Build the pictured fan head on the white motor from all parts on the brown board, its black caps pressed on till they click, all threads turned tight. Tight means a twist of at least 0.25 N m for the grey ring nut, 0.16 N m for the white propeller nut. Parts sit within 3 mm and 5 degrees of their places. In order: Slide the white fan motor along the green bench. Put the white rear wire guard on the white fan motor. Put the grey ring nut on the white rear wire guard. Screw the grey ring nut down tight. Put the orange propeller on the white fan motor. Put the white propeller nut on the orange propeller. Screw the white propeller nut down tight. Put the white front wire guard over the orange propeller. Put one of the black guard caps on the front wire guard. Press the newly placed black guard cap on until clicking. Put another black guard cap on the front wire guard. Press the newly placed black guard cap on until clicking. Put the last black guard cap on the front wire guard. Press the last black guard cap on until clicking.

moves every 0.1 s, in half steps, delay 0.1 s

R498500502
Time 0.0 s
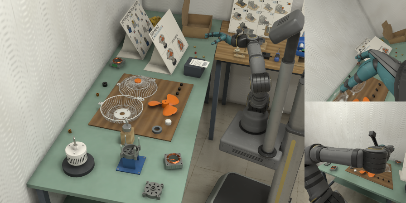C536 R573726693403514479479501598081t513490603i518589604m503590605e618732600

R504504512503496492500
R512508527507490477500
R521514547514482456500
R528522567519476439500
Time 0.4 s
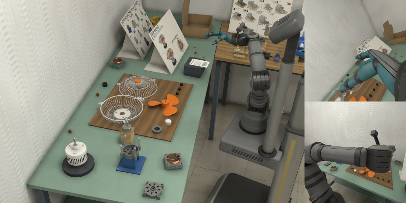C536 R575727696407527475474500597081t513490603i518589604m503590605e619728606

R534526578528472429500
R539528583532470427500
R535526574533472433500
R527522561530476445500
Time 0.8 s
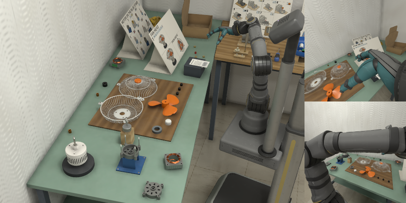C536 R582733709432567469457498590081t513490603i518589604m503590605e624721624

R518514540523484462500
R507508521
hold
hold
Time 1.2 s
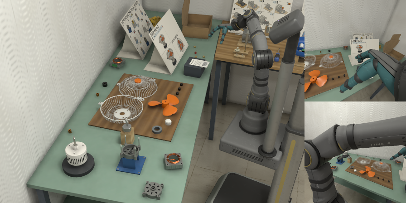C536 R585736714446580472450497587081t513490603i518589604m503590605e626720630

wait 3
R500498502
R500490502e494490501
R500474502e494474501
R498456500e496458501
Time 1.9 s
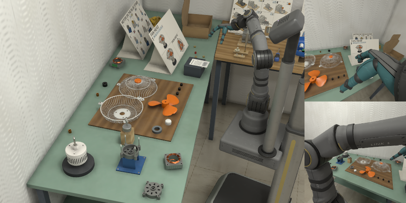C536 R585735714446580472450497587081t513490603i518589604m503590605e625718630

R498442500e500450502
R498436502e503448504
R498442502e501448504
R498446502e500448502
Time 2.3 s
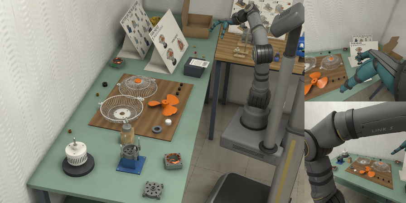C536 R585725714446580472451497587081t513490603i518589604m503590605e625709631

R498450500e500448500
R500448500e500448500
R500452502e500448500
R500464502e498450498
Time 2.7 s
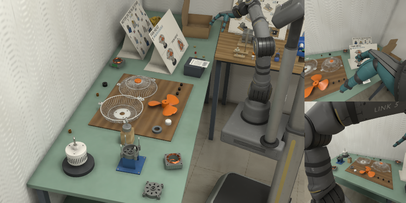C536 R585716714446580472451497587081t513490603i518589604m503590605e625700630

hold
hold
hold
hold
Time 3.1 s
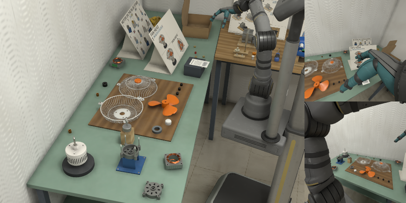C536 R585713714446579472450497587081t513490603i518589604m503590605e625696630

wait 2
Rt500499500i500502500
Rt500493497i500508496m500505498
Rt499487493i500515491m500512493
Rt500483489i500518488m500516490
Rt499486489i500515489m500515489
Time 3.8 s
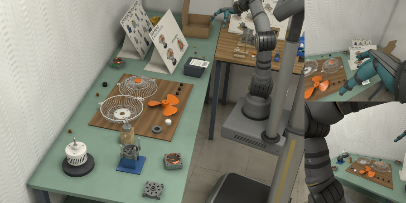C536 R585712714446580472451497587081t512480599i518597601m503597601e625696630

Ri500511491m500510492
Rt499496496i500508492
Rt501498498i500506494m500502498
Ri500504495m500501499
